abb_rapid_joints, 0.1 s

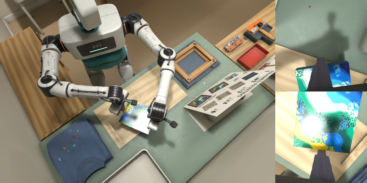R joints 106 3 -98 74 108 -88 20, 473 30 102, -1 -1 -100, 75 -66 0, 0. L joints 94 20 -82 52 -93 100 81, 609 186 102, 0 0 -100, 75 -66 0, 0. Torso joints 263. Base. Camera 764 84 1027, -37 6 -93, 29 95 -5
T_ROB_R: MoveAbsJ [105.7,3.4,-98.4,73.8,107.7,-88.4,20.3], vmax, fine, tool0;
T_ROB_R: g_MoveTo 0.0;
T_ROB_L: MoveAbsJ [94.0,19.6,-81.8,51.9,-93.3,99.8,80.9], vmax, fine, tool0;
T_ROB_L: g_MoveTo 0.0;
Set_torso [262.5];
Set_base [0.0,0.0,0.0];

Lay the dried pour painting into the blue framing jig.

T_ROB_R: MoveAbsJ [103.6,-4.6,-97.4,59.5,105.9,-89.7,7.3], vmax, fine, tool0;
T_ROB_L: MoveAbsJ [94.2,23.1,-82.0,49.5,-93.7,99.9,81.9], vmax, fine, tool0;
